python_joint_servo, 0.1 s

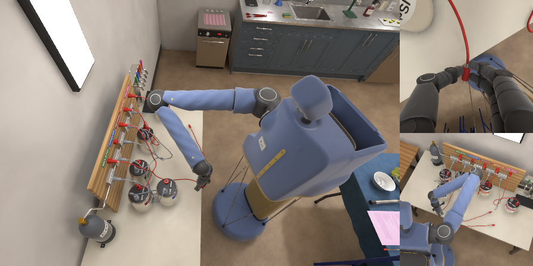R joints 86 25 -124 134 -68 -28 -20, 423 -103 115, 3 -3 -100, -81 -59 -1, 9, tips 0 -17 176, 15 13 178, -15 16 178. Torso joints 814. Base. Camera 657 349 1460, -21 -53 -82, -95 29 6
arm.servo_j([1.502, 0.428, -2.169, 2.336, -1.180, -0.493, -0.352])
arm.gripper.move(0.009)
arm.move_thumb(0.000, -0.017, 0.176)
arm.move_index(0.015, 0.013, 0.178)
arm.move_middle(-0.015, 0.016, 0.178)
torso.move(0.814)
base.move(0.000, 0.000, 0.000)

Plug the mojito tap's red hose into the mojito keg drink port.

arm.servo_j([1.547, 0.575, -2.122, 2.367, -1.129, -0.372, -0.174])
arm.gripper.move(0.000)
arm.move_thumb(0.000, 0.009, 0.164)
arm.move_index(0.015, -0.006, 0.169)
arm.move_middle(-0.015, -0.005, 0.169)
